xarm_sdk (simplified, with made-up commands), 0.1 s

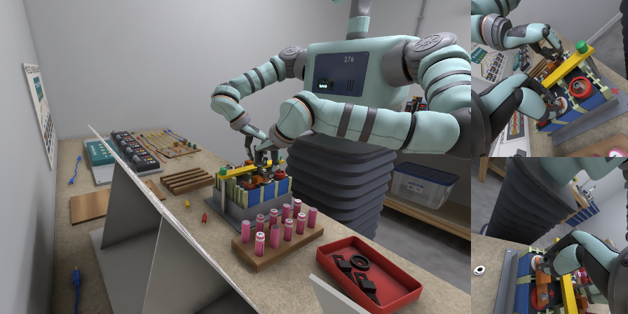R 369 -53 123, 0 0 -100, -82 58 0, 4, tips 12 27 104, 13 52 106, 5 37 62. L 425 53 122, 0 1 -100, -14 99 2, 9, tips 13 -24 104, 14 -55 105, 6 -37 56. Base. Camera 831 476 378, -55 -76 -34, -81 58 2
right.set_servo_cartesian([368.8, -53.3, 123.5, -180.0, -0.2, -125.4])
right.set_gripper_position(47)
right.move_thumb(12.3, 27.1, 104.4)
right.move_index(13.0, 51.7, 105.8)
right.move_middle(5.2, 36.8, 61.8)
left.set_servo_cartesian([424.7, 52.6, 121.8, 179.1, 0.0, -171.8])
left.set_gripper_position(94)
left.move_thumb(13.0, -24.3, 104.4)
left.move_index(14.1, -54.6, 105.4)
left.move_middle(5.7, -37.1, 55.7)
base.move(0.0, 0.0, 0.0)

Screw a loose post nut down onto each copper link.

right.set_servo_cartesian([369.6, -52.2, 123.6, -180.1, -0.3, -120.2])
right.set_gripper_position(2)
right.move_thumb(12.9, 30.2, 104.2)
right.move_index(14.0, 46.7, 103.8)
right.move_middle(5.1, 37.0, 62.4)
left.set_servo_cartesian([423.8, 52.4, 122.3, 179.6, 0.1, -143.8])
left.set_gripper_position(70)
left.move_thumb(13.1, -27.3, 104.4)
left.move_index(13.1, -52.6, 105.4)
left.move_middle(5.7, -37.1, 62.7)
